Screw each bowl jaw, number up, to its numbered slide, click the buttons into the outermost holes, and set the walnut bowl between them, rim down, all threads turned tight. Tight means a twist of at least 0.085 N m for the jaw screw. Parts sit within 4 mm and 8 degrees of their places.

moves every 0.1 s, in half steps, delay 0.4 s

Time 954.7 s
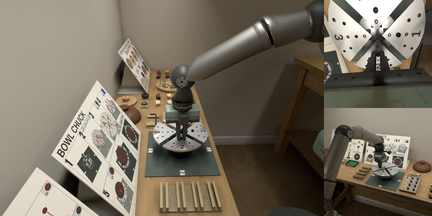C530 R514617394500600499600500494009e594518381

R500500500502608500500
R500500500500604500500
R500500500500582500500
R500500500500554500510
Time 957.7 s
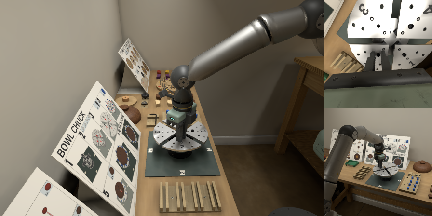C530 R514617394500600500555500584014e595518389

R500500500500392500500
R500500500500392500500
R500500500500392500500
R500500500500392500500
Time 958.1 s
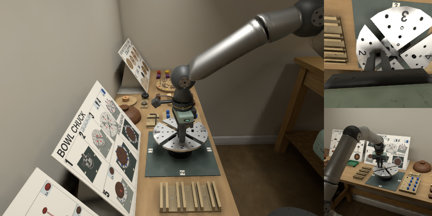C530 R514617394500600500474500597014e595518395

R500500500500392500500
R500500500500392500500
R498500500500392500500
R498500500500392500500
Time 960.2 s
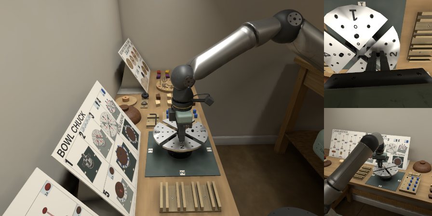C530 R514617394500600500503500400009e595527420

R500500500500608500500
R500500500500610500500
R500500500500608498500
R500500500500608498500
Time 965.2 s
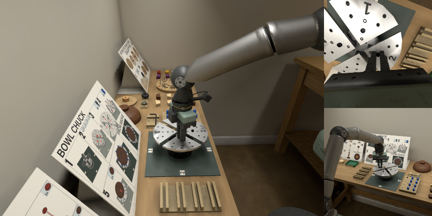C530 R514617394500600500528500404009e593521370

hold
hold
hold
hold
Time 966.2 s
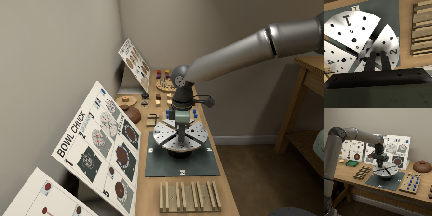C530 R514616394500600500491500400014e593522367

R489474579500394500500
R488488583500394500500
R486502585500394500500
R486514585500394500500
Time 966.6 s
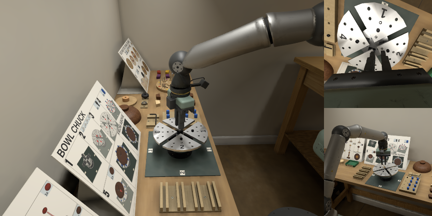C530 R512607404500600500549500413014e594519375

R486530585500394500500
R484544584500394500500
R482560580500394500500
R485572575500396500500
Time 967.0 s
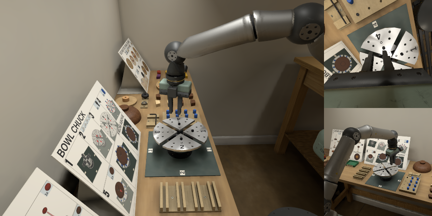C530 R509605422500600500597500476022e592522390

R488576561500406502500
R491574543500420502500
R494556525500442500500
R496536511500466500500
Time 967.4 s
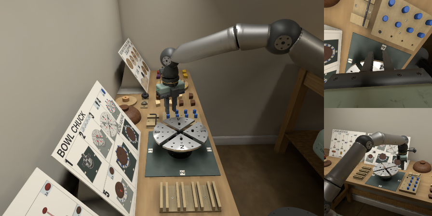C530 R506616440501600500584499554022e587533406

R499516504500484502500
hold
hold
hold
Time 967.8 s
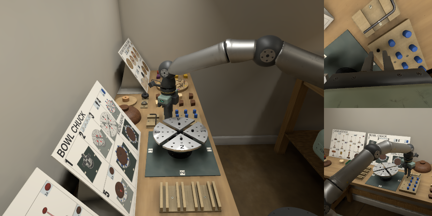C530 R504630449501600500545500589022e584545416

hold
R498512500
R498522500
R500520500
R500510500
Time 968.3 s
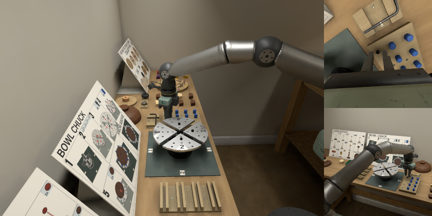C530 R504632449500600500541500591022e584546417

hold
R500502500
R500500498502500500478
R500500500
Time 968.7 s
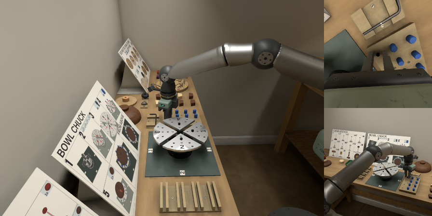C530 R504635449500600500541500591022e583548417

R500498500
hold
hold
hold
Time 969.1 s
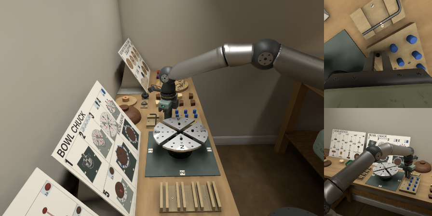C530 R504636449500600500541500591009e583548417

R500492500
R500482500500496500500
R499464496500482500500
R499448492500464500500
R499438480500436498500
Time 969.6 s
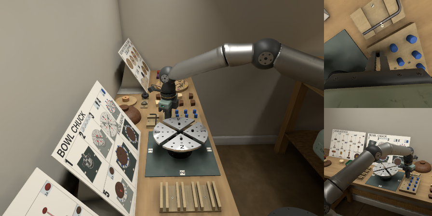C530 R504635449500600500541500591009e583548416

R495436467500412498500
R495440459498404500500
R496444453498402500500
R496452451500402500500
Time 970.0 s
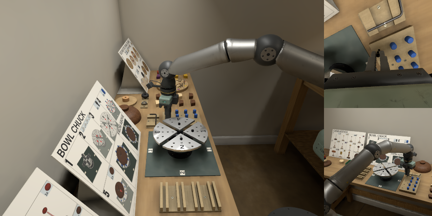C530 R503628448500600500528500596009e585544416

R497458447500402500500
R497464447500402500500
R497470445500402500500
R498478443500402500500
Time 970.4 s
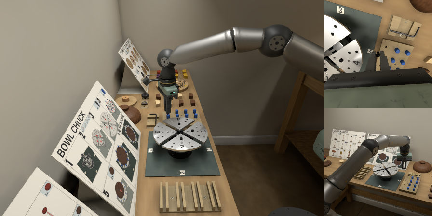C530 R503614439500600500458500591009e588536415

R499482445500402500500
R499490447500402500500
R499496447500402500500
R498506449500402500500
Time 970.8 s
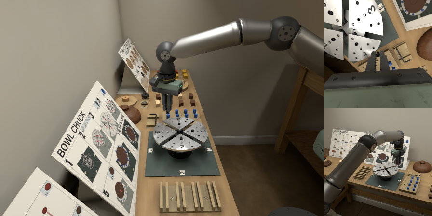C530 R502606427500600500407500537009e590531412

R500516453500404500500
R500528462500412500500
R501532472498426500500
R501528484498448500500
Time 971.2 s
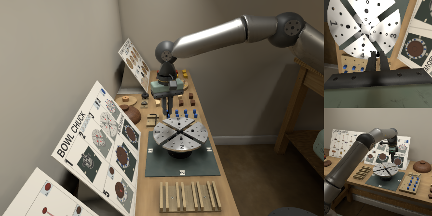C530 R502604415500600500407500463009e591528410

R501522492500468500500
R500512498500484500500
hold
hold
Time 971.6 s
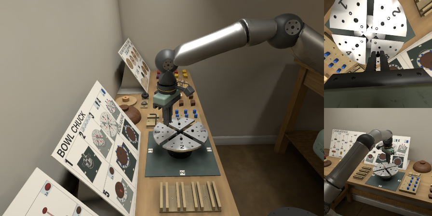C530 R502609407500600500450500413009e590530411

hold
hold
R500506500500490500500
R500512498500480500500
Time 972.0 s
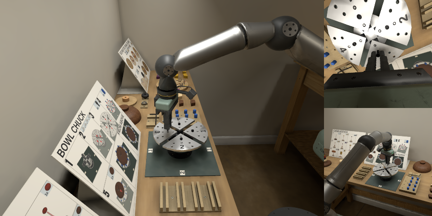C530 R502612406500600500464500407009e590531412

R500514500500476500500
R500510500502476500500
R500508500500478500500
R500508500500480500500
R500508502500484500500
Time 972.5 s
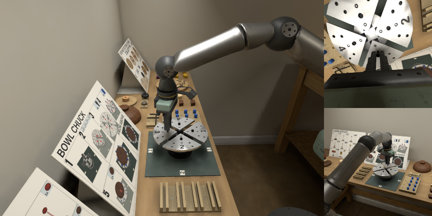C530 R502613405500600500472500404009e589532412

R500508498500488500500
hold
hold
hold
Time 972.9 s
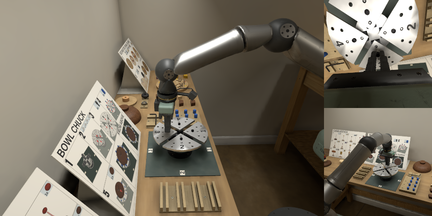C530 R502615406500600500489500401009e589533413

R498502500500546502500
R498502500500592502500
R498502500500606500500
R498502500500608500500
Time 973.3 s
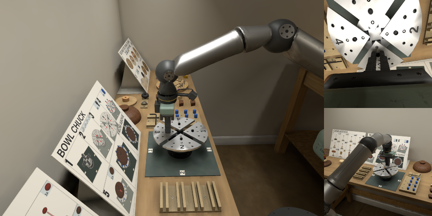C530 R502616406500600500494500400009e589533414

R500502500500610500500
R500502500500610500500
R500502500500608500500
R500502500500608500500
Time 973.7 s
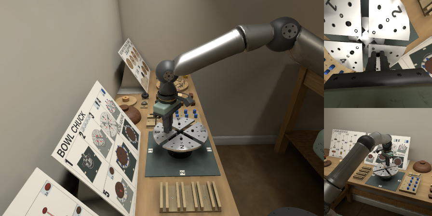C530 R502616406500600500434500425009e589532410

R500502500500608500500
R500502500500608498500
R500502500500608498500
R500502500500610500500
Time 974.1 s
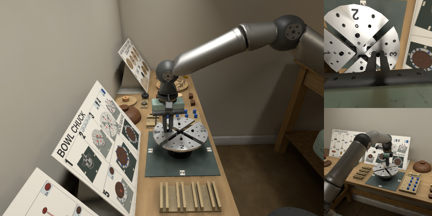C530 R502616406500600500400499499009e588530405

R500500500500610500500
R500500500500608500500
R500500500500608500500
R500500500500608500500
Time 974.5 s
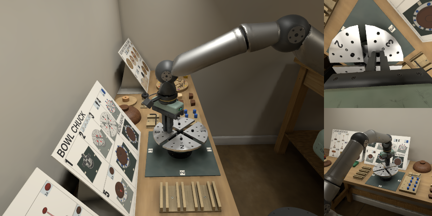C530 R502616406500600500432500574009e588529400

R500500498500608500500
R500500498500608500500
R500500498500608500500
R500500498500608500500
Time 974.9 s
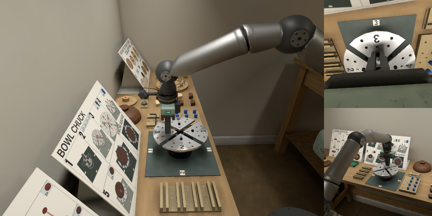C530 R502616406500600500509500600009e587529394

R500500498500608500500
R500500498500608500500
R500500498498608500500
R500500498498608500500
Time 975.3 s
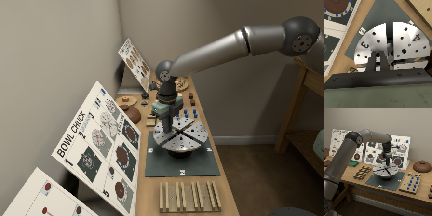C530 R502616406500600500580500560009e586529389

R500500498500610500500
R500500498500610500500
R500500498500608500500
R498500498500608500500
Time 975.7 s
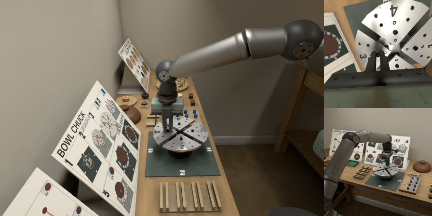C530 R502616406500600499598500481009e586530384

R498500498500608500500
R498500500500604500500
R498500500500580500500
R498500500500552500510
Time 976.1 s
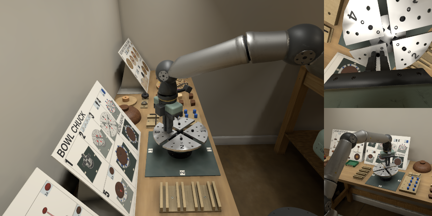C530 R502616406500600500551500414009e585532379

R498500500500528500505
R500500500
hold
hold
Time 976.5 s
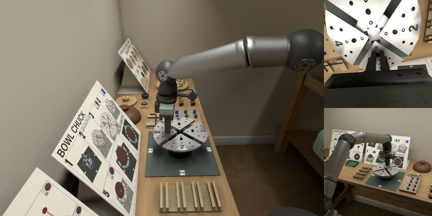C530 R502616406500600500485500401010e584535375

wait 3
R500500500500454500500
R500500500500408500500
R500498502500394500500
R500500500500392500500
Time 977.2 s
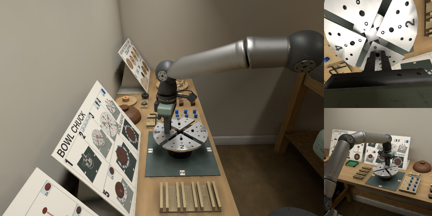C530 R502616405500600500477500403014e584535374

R500500500500390500500
R500500500500390500500
R500498500500392500500
R502500500500392500500
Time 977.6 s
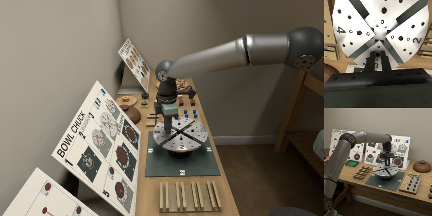C530 R502616406500600500532500405014e584533377

R500500500498392500500
R500500500498392500500
R500500500500392500500
R500500500500392500500
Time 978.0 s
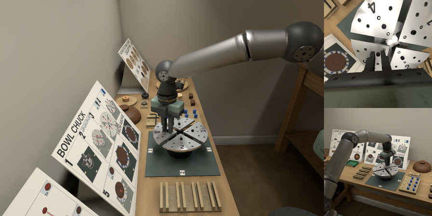C530 R502616406500600500592500461014e585531382

R500500500500392500500
R500500500500392500500
R500500500500390500500
R500500500500390500500
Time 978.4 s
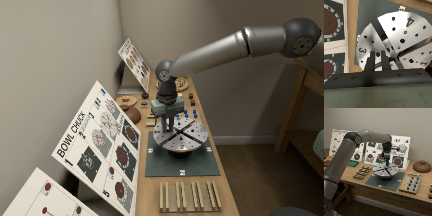C530 R502616406500600500591500542014e586530388

R500500500500392500500
R500500500500392500500
R500500500500392500500
R500500500500392500500
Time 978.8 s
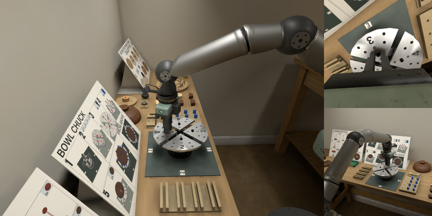C530 R502616406500600500529500596014e587529393

R500500500500392500500
R500500500500392500500
R500500500500392500500
R500500500500390500500
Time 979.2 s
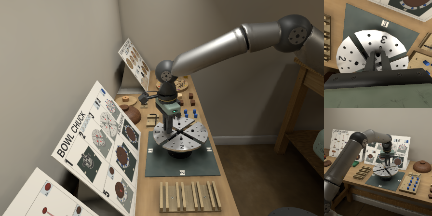C530 R502616406500600500449500586014e588529398

R500500500500392500500
R500500500500392500500
R500500500500392500500
R500500500500392500500
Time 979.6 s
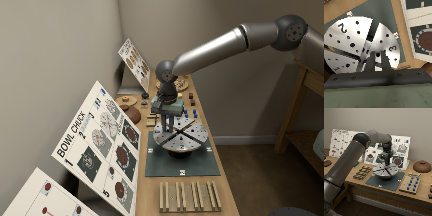C530 R502616406500600500402500520014e588530404

R500500500500392500500
R500500500500396500500
R500498500500418500500
R500500500500448500486
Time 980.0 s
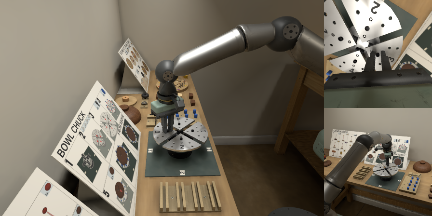C530 R502616405500600500420500440014e589531409

R500500500500474500500
R500502498498490500500
hold
hold
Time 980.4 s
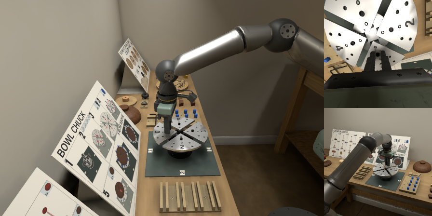C530 R502616406500600500482500402014e589533413

R500502500500548500500
R500502500500594500500
R500502498500606500500
R500502498500608500500
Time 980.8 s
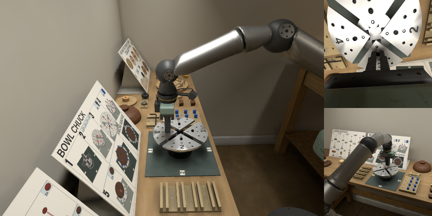C530 R502616406500600500495500400009e589533414

R500502498500610500500
R500502498500608500500
R500502498500608500500
R500502498500608498500
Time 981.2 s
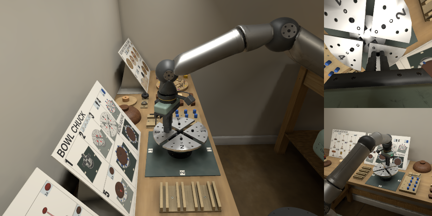C530 R502616406500600500442500418009e589532411

R500502498500608498500
R500502498500608500500
R500502498500610500500
R500502498500610500500
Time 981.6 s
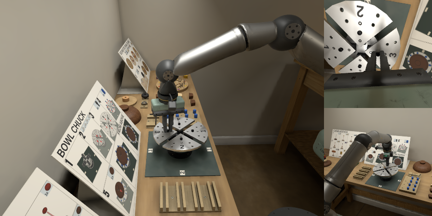C530 R502616406499600500401499488009e589530405

R500502498500608500500
R500502498500608500500
R500502500500608500500
R500502500500608500500
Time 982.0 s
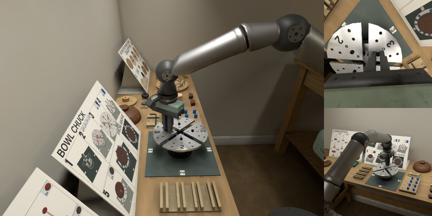C530 R502616406500600500425500566009e588529400

R500502500500608500500
R500502498500608500500
R500502500500610500500
R500502500500610500500
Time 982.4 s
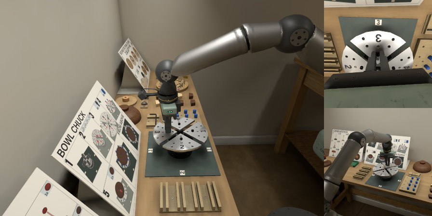C530 R502616406500600500499500600009e587529394

R500502500500608500500
R500502500500608500500
R500502500500610500500
R500502500500608500500
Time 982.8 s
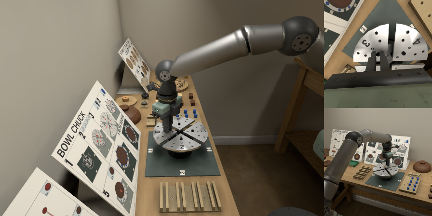C530 R502616406500600500574500568009e586529389

R500502500500608500500
R500502500500608500500
R500502500500608500500
R500502500500608500500
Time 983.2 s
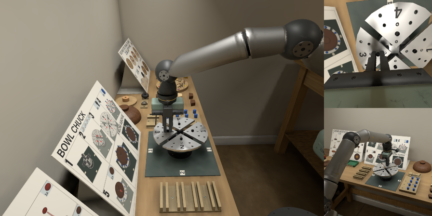C530 R502616406500600500600500490009e585530384

R500502500500608500500
R500502500500604498500
R500502500500582498500
R500502500502552500510
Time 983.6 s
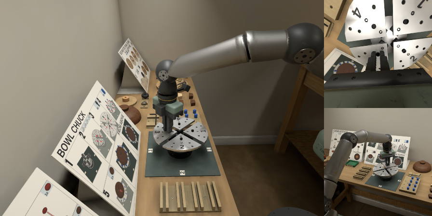C530 R502616406500600499560500420009e585532379

R500502500502526500505
R500502500500510500500
hold
hold
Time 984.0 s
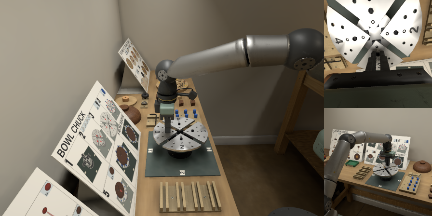C530 R502616406500600499489499401009e584534375

hold
hold
hold
R500500500500454500500
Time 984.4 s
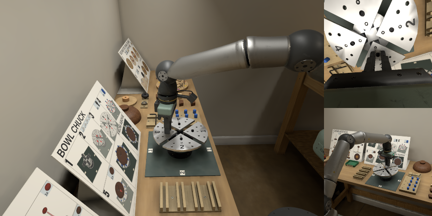C530 R502616406500600500477500403014e584535374

R500500500500406500500
R500498500500392500500
R500500500500392500500
R500500500500392500500
R500500500500392500500
R500500498500392500500
